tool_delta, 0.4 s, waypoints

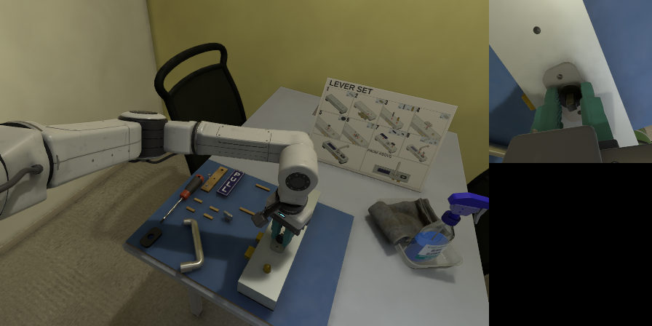R 126 569 391, 1 100 0, 74 0 -67, 23. Base. Camera 1415, 4 65 76, 100 -6 0

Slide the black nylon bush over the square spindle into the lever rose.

R500500500501500499512 B500500500
